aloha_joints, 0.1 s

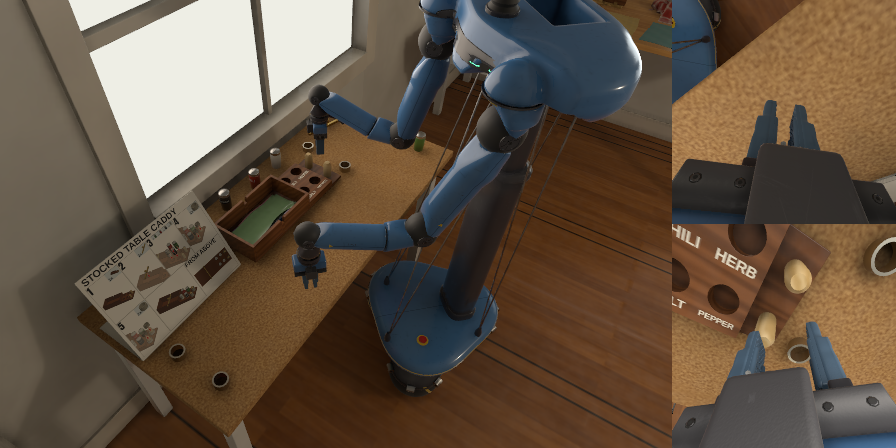R joints 31 5 108 0 -113 -25, 402 -407 890, 1 0 -100, -10 -100 0, 45. L joints -6 17 82 0 -99 96, 538 169 833, 0 0 -100, 100 0 0, 17. Torso joints 717. Base. Camera 647 1031 2050, -14 -66 -74, -98 20 1
[-0.100, 0.296, 1.427, 0.004, -1.727, 1.673, 0.18, 0.542, 0.084, 1.891, 0.007, -1.972, -0.441, 0.48, 0.717, 0.000, 0.000, 0.000]

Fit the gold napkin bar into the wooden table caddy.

[-0.101, 0.297, 1.426, 0.003, -1.727, 1.673, 0.18, 0.655, 0.128, 1.832, 0.000, -1.963, -0.401, 0.50, 0.717, 0.000, 0.000, 0.000]
